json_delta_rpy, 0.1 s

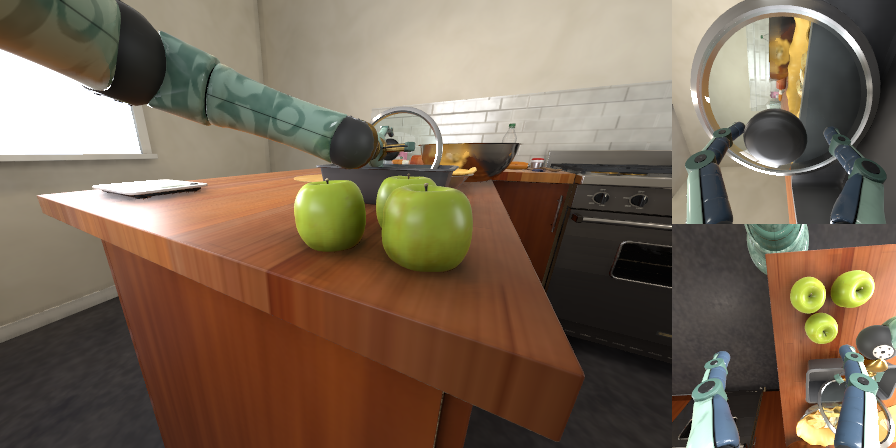R 357 27 1139, 0 0 -100, 0 100 0, 83, tips 0 -50 96, 0 49 97. L 589 200 1006, 100 -1 -8, -8 0 -100, 62, tips 0 38 96, 0 -36 97. Camera 116 47 1008, 83 48 -29, 50 -87 0

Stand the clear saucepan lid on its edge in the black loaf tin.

{"left": {"position": {"x": -1.5, "y": -0.4, "z": 2.2}, "rotation": {"roll": 0.0, "pitch": 1.3, "yaw": 0.0}, "grip": 0.64}}
